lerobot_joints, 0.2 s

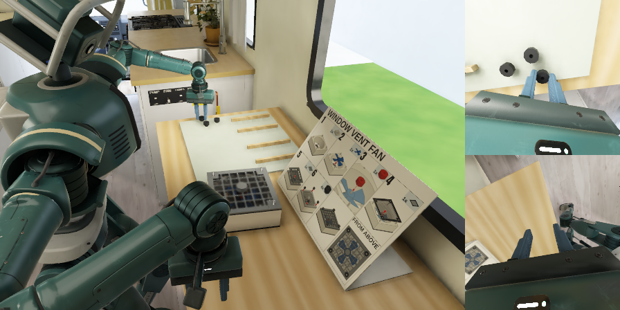R joints 81 98 -71 128 -82 96 -58, 294 -397 1028, 0 2 -100, -100 2 0, 43. L joints 79 90 -95 94 89 -74 78, 361 537 894, 0 0 -100, -96 29 0, 24. Torso joints 413. Base. Camera 281 -722 1543, 14 81 -56, 99 -17 0
{"right_j1.pos": 81.0, "right_j2.pos": 97.5, "right_j3.pos": -71.4, "right_j4.pos": 128.2, "right_j5.pos": -82.1, "right_j6.pos": 96.4, "right_j7.pos": -57.6, "right_grip.pos": 39, "left_j1.pos": 79.4, "left_j2.pos": 89.9, "left_j3.pos": -94.9, "left_j4.pos": 94.2, "left_j5.pos": 88.6, "left_j6.pos": -74.4, "left_j7.pos": 77.9, "left_grip.pos": 22, "t1.pos": 412.8, "forward.pos": 0.0, "left.pos": 0.0, "turn_left.pos": 0.0}

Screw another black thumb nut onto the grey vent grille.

{"right_j1.pos": 81.0, "right_j2.pos": 97.5, "right_j3.pos": -71.4, "right_j4.pos": 128.2, "right_j5.pos": -82.1, "right_j6.pos": 96.3, "right_j7.pos": -57.6, "right_grip.pos": 39, "left_j1.pos": 81.2, "left_j2.pos": 90.8, "left_j3.pos": -92.1, "left_j4.pos": 98.1, "left_j5.pos": 88.4, "left_j6.pos": -79.0, "left_j7.pos": 80.9, "left_grip.pos": 12, "t1.pos": 412.8, "forward.pos": 0.0, "left.pos": 0.0, "turn_left.pos": 0.0}
